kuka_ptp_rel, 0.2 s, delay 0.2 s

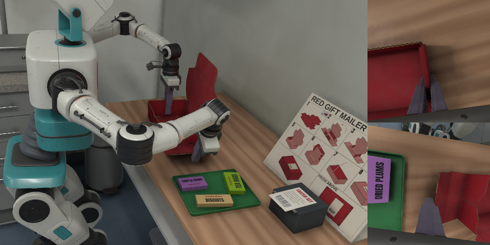R joints 88 67 -87 99 -68 77 -150, 455 -260 39, 1 45 -89, 1 89 45, 0. L joints 103 32 -104 100 -81 81 -115, 460 127 28, 1 -1 -100, 1 100 -1, 9. Torso joints 296. Base. Camera 14 -1312 748, 31 84 -45, 95 -29 10

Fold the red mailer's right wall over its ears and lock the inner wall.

R: PTP_REL {A1 -4.81, A2 1.75, A3 2.30, A4 -1.60, A5 7.82, A6 -4.67, A7 -6.59}
R: GRIP(37.2)
L: PTP_REL {A1 0.04, A2 -0.07, A3 0.01, A4 0.00, A5 0.02, A6 0.04, A7 0.07}
L: GRIP(4.3)
